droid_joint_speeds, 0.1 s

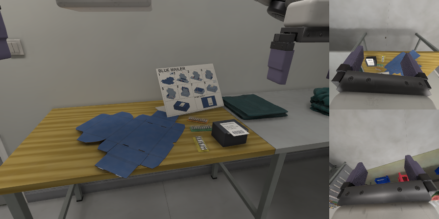R joints 72 20 -75 89 73 -98 65, 549 -55 463, 0 0 -100, 0 100 0, 94. L joints 33 61 -34 105 67 -98 30, 467 417 413, 0 0 -100, 0 -100 0, 94. Torso joints 647. Base. Camera 756 176 480, -92 2 -40, 2 100 -1

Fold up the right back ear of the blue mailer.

[0.00, 0.00, 0.00, 0.00, 0.00, 0.00, 0.00, 0.00, 0.00, 0.00, 0.00, 0.00, 0.00, 0.00, 0.00, 0.00, 0.000, 0.022, -0.106, 0.30]
